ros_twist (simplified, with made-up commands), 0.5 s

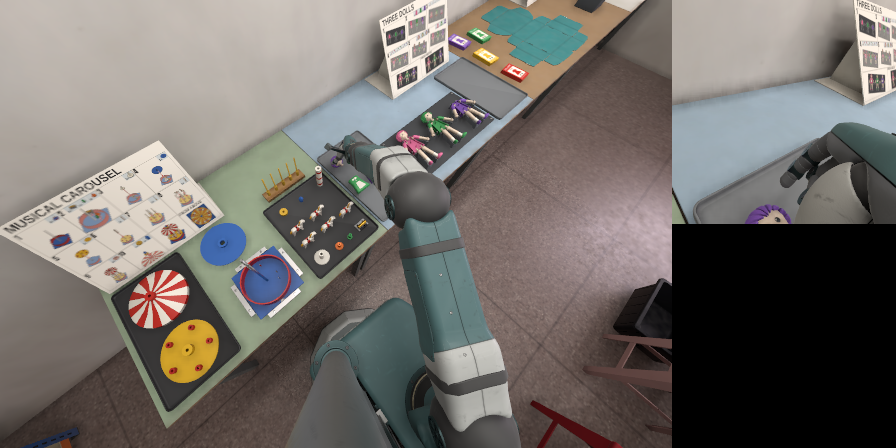R 347 711 867, -26 40 -88, 84 54 0, 36, tips 15 12 124, 15 82 125, 6 43 74. Base. Head 53 66. Camera -24 221 1601, 24 33 -91, 80 -60 0

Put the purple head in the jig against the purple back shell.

twist: {linear: {x: 0.000, y: 0.002, z: -0.064}, angular: {x: 0.00, y: 0.00, z: 0.00}}
gripper: {position: 0.036}
thumb: {thumb_x: 0.000, thumb_y: 0.000, thumb_z: 0.000}
index: {index_x: 0.000, index_y: 0.000, index_z: 0.000}
middle: {middle_x: 0.000, middle_y: 0.000, middle_z: 0.000}
cmd_vel: {linear: {x: 0.000, y: 0.000}, angular: {z: 0.000}}
head: {pan: 0.00, tilt: 0.00}
